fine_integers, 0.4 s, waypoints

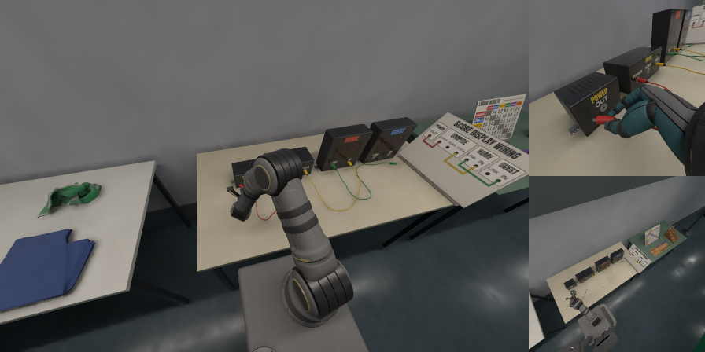R 534 110 80, 73 32 -60, 37 -93 -5, 2, tips 12 27 104, 17 47 106, 6 38 53. Base. Head -14 49. Camera 15 140 758, 64 -16 -76, -24 -97 0
53447,10953,8034,-25962,-4729,-12734,228,1233,2748,10427,1673,4700,10592,551,3773,5277,0,0,0,-2441,8567

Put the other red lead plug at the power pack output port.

54945,8735,5484,-27802,-833,-13783,0,1738,3647,10128,1473,3700,10192,549,3775,5270,4,0,0,-2423,8564
